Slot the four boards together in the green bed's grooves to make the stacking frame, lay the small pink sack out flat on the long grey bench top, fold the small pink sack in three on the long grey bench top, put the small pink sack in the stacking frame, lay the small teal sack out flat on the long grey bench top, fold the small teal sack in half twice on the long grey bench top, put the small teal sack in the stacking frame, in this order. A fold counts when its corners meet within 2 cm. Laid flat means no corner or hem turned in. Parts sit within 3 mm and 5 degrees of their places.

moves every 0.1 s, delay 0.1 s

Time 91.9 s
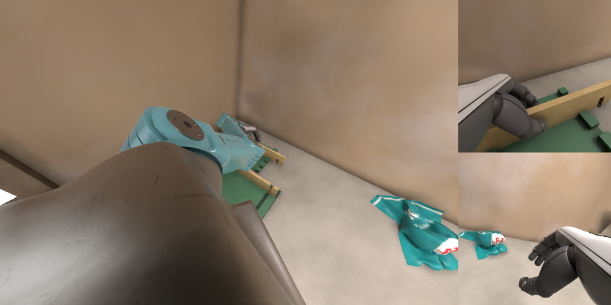C548 R627614206522583551589461525034t515522624i521571625m504571625e542596127 L536646397543583464435500424014t515468624i521437625m504440625e514589331 E569548

Lt500498500i500504500m500505500
Lt500501500i500504501m501500500
Li500505500
Lt500500499i500506500m500499499
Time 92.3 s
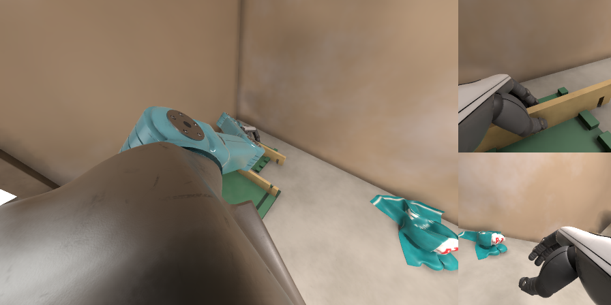C548 R627614206522583551589461525034t515522624i521571625m504571625e542596127 L536646397543583464435500424010t515467625i521442626m504443626e514589331 E569548

Lt500497499i500503499m500502499
Lt501485496i500508497m500505498
Lt502473490i499515493m500509496
Lt504467485i498520490m500510495
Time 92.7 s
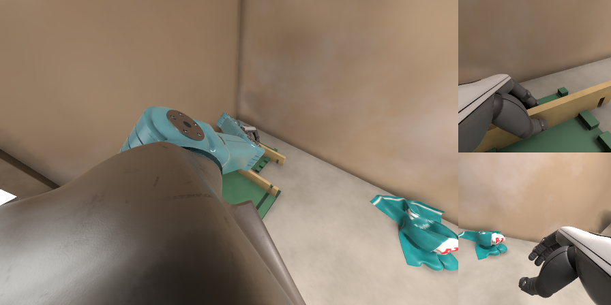C548 R627614206522583551589461525034t515522624i521571625m504571625e542596127 L536646397543583464435500424008t515468625i521444626m504444625e514589331 E569548

Lt504468486
Lm501510495
hold
hold
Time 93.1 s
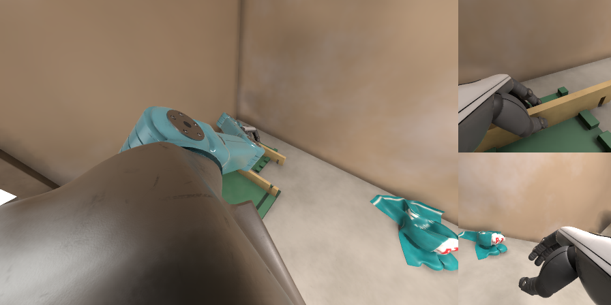C548 R627614206522583551589461525034t515522624i521571625m504571625e542596127 L536646396543583464435500424006t517466625i525446625m503444625e514589331 E569548

hold
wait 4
Le496504498
Le489512495
Le483517493
